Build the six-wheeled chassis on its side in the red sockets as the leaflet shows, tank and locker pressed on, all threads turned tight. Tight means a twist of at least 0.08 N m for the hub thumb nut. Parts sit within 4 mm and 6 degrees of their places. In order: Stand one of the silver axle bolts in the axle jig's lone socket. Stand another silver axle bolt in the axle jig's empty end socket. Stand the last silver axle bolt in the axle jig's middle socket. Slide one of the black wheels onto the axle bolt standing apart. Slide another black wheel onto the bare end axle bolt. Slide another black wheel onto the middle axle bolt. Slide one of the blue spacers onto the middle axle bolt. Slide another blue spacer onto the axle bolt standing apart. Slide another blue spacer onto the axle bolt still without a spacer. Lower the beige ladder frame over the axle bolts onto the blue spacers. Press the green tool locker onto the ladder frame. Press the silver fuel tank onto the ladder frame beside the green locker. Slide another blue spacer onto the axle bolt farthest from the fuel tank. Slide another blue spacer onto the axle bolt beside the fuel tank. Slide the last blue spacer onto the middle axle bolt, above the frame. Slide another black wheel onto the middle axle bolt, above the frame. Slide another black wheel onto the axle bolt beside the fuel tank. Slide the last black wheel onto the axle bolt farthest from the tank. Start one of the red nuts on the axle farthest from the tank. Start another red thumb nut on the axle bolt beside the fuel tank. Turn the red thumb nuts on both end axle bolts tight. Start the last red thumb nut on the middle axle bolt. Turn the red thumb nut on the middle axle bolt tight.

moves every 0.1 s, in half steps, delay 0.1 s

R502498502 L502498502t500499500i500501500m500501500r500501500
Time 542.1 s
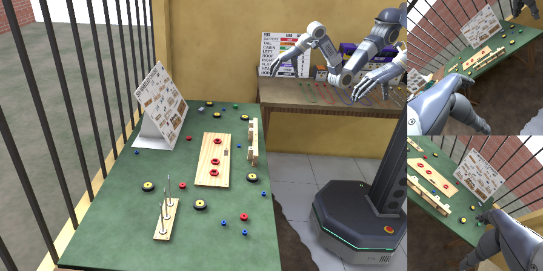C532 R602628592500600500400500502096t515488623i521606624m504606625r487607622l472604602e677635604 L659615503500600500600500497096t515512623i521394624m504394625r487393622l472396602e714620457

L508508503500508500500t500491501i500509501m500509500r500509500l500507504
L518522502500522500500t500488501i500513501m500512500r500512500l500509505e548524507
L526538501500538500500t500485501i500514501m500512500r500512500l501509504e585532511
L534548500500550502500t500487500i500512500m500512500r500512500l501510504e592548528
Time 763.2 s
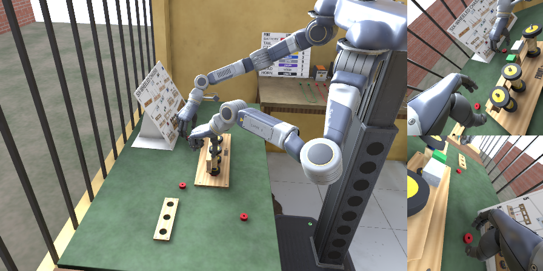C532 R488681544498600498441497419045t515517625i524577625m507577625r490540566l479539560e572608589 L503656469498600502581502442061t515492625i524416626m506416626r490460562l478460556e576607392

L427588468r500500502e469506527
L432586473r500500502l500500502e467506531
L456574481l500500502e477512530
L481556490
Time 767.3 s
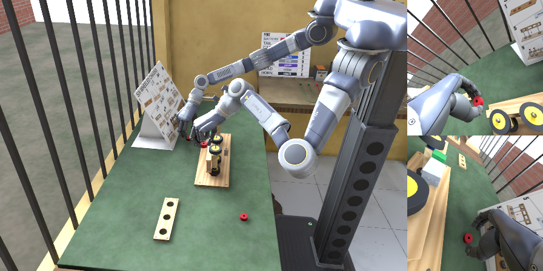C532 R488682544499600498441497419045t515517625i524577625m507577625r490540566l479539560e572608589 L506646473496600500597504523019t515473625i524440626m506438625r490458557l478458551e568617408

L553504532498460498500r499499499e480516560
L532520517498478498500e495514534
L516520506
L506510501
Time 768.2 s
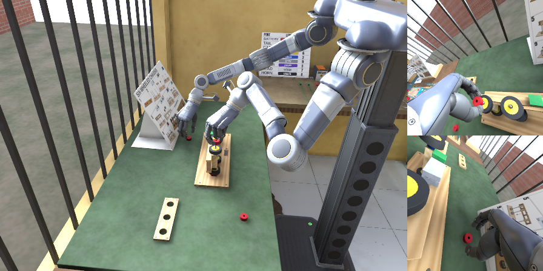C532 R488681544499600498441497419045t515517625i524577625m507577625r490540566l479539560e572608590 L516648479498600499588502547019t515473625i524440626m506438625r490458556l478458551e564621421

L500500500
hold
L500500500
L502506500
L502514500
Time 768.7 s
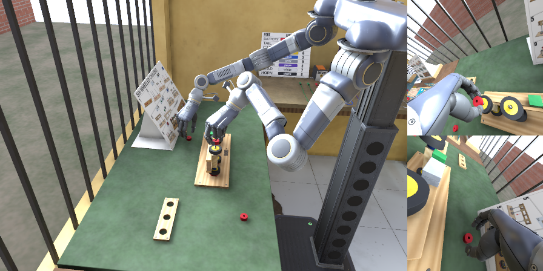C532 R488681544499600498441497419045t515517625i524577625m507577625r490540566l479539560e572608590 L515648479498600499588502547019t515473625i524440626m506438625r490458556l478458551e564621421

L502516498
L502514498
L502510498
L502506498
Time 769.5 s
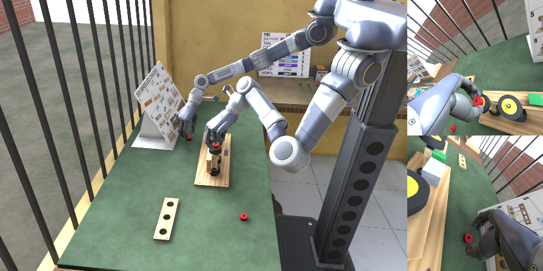C532 R488681544499600498441497419045t515517625i524577625m507577625r490540566l479539560e572608590 L515653479498600499588502547019t515473625i524440626m506439625r490458556l478458551e566623421

R504522498m500495500
R502518498t500505500i500495500m500495500
R502512500502500500500t500505500i500496500m500495500
Rt500505500i500495500m500495500
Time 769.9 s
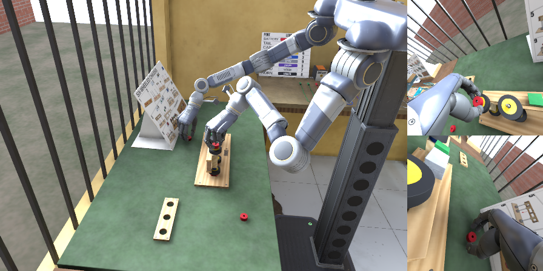C532 R488686544499600497441497419033t515523625i524571625m506571625r490540566l479539560e572610587 L515653479498600499588502547019t515473625i524440626m506439625r490458556l478458551e566623421

R502500500t500505500i500495500m500495500
Rt500505500i500495500m500495500
Rt500505500i500495500m500495500
Rt500500499i500495500m500500499
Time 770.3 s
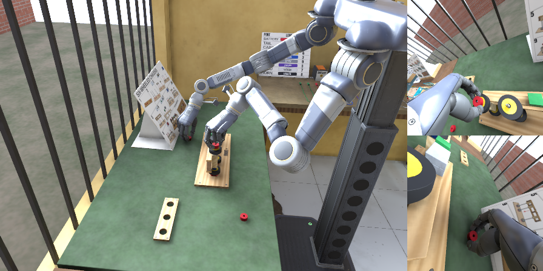C532 R488687544499600498441498419022t515528625i524565625m506565625r490540566l479539560e572611587 L515653479498600499588502547019t515473625i524440626m506438625r490458556l478458551e566623421

Rt500505499i500499500m500498499r500500499 Lt503486497r500499500
Rt500510498i499498499m500496499r500500498l500501499
Rt501512497m500496499r500500497l501500497
Rt501510498i499497499r500500497l501500497
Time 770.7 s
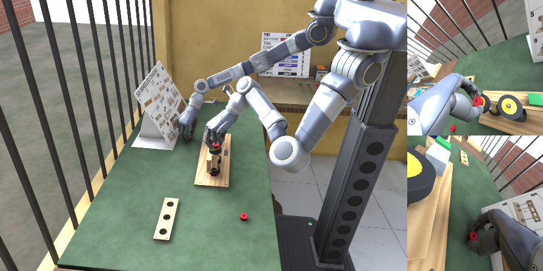C532 R488687544499600498441498419020t515529625i524563626m507564625r490540566l479539559e572611587 L515653479498600499588502547019t516473625i524440626m506438625r490457556l478458551e566623421

Ri499496499m499495498r500500497l501500497
Rr500500497l501500497
Rr500500497
Rt501509497r500500497l500500498
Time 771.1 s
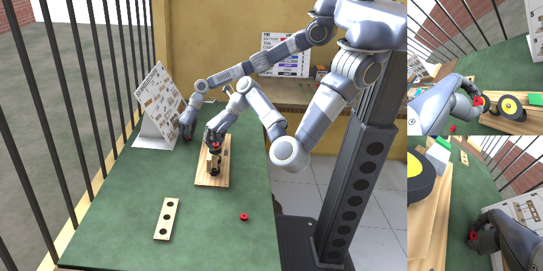C532 R488687544499600498441498419020t515530625i523564626m506564625r490540562l479539555e572611587 L515652479498600499588502547019t516473625i524440626m506438625r490457556l478458551e566623421

Rt501510497r500501497l500501498
R502494498i500495498
R504476498500496502500m500494498r500501498l500501498
R506454499500488502500
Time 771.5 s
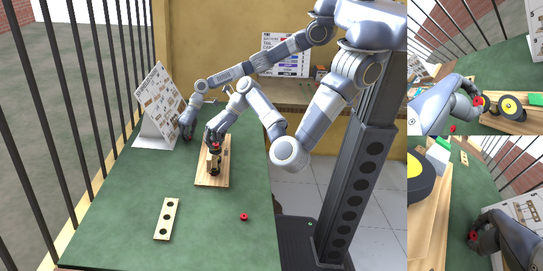C532 R488687544499600498441498419019t515530624i523564625m506564625r490540558l479540553e572611587 L515653479498600499588502547019t516473625i524440626m506438625r490457556l478458551e566623421

R517436496500468500500
R525426494500448498500r499501499l500501499e477462510
R529420493500440498500t501511497e469456505
R529418491500438500500t501512497i499495499m500494498r500501499e468456499
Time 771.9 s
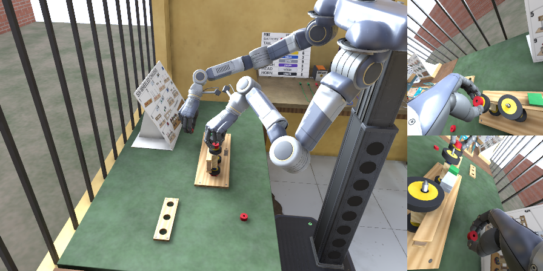C532 R492674543499600498462498408019t515530624i524563625m506564625r490541557l479541551e571605591 L515652479498600499588502547019t516473625i524440626m506438625r490457556l478458551e566623421

R529418489500436500500r500502499l500501500e465454490
R531418491500434498500e459452484
R531418491500436498500e460452480
R531420489498436498500e462452476
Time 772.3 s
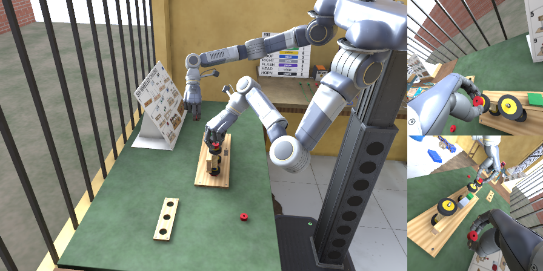C532 R498656542499600498510498400019t515530624i524564625m506564625r490543556l478542551e564596591 L515653479498600499588502547019t516473625i524440626m506438625r490457556l478458551e566623421

R533428489500436498500 Lt501486496
R539440488500436498500
R550466485500436498500
R558492484500436500500e488490483
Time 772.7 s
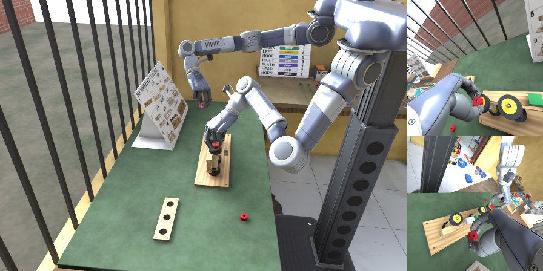C532 R505641540501600498555498417019t515530624i524564625m506564625r490543556l478542551e558587587 L515653479498600499588502547019t516473625i524440626m506438625r490457556l478458551e566623421

R564512482500438500500e493500487
R564526484500444498500e495510487
R547536489500460498500 L502500500
R527534493500480500500
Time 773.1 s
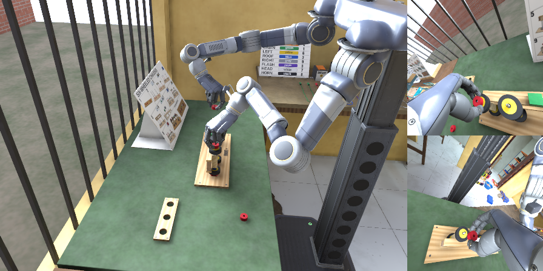C532 R518643536502600499587498451019t515530624i524564625m506564625r490543556l478542551e557587585 L515653479498600499588502547019t516473625i524440626m506438625r490457556l478458551e566623421

R513522495500492500500
R504510498
hold
R502500500
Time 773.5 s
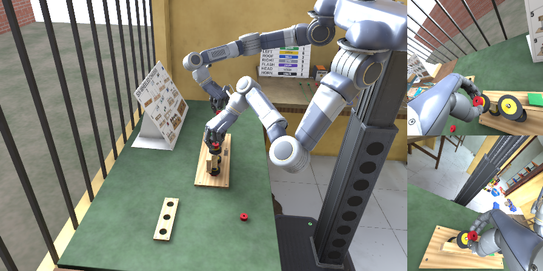C532 R521648535502600499592498460019t515530624i524564625m506564625r490543556l478542551e557589584 L515653479498600499588502547019t516473625i524440626m506438625r490457556l478458551e566623421

hold
hold
R502500502
R502500504
hold
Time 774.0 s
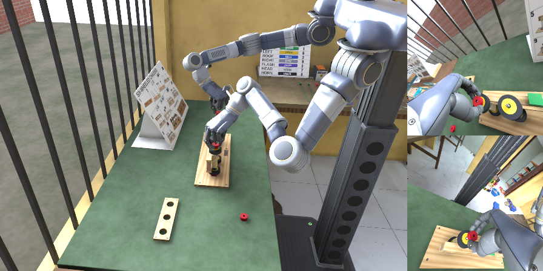C532 R521648536502600499591498460019t515530624i524564625m506564625r490543556l478542551e557590584 L515653479498600499588502547019t516473625i524440626m506438625r490457556l478458551e566623421

R502500502
R502506500
R502514500
R502516498
